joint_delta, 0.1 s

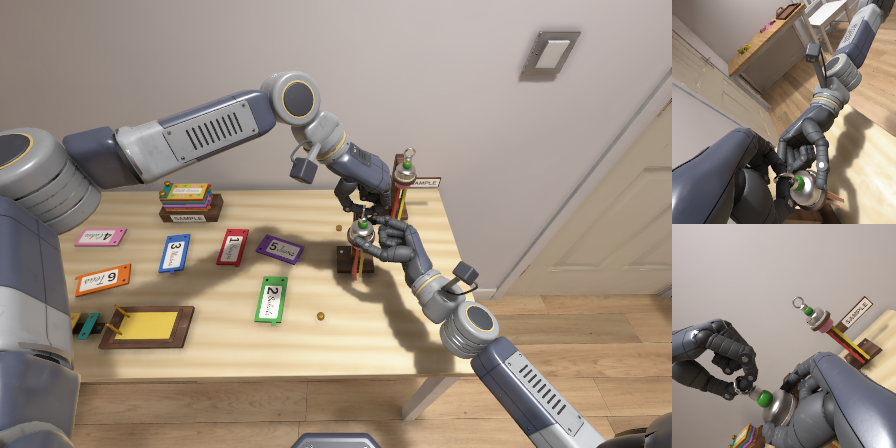R joints 97 30 -124 108 132 0 -17, 480 -55 199, 37 93 1, 93 -37 0, 23, tips 19 20 124, 16 71 125, 7 45 63, -10 43 56, -22 42 51. L joints 19 93 -87 76 114 -64 -40, 486 -50 241, 1 0 -100, 5 100 0, 0, tips 17 -40 105, 20 -49 107, 7 -45 63, -10 -43 56, -22 -42 51. Torso joints 557. Base. Head 0 49. Camera 110 0 655, 65 0 -76, 0 -100 0

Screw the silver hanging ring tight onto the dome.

R495504502502503505503485t503531490i503472490m500500500r500500500l501499501 L475461547455492422403500t503486492i503514490m500500500r500500500l500500500 B500500500
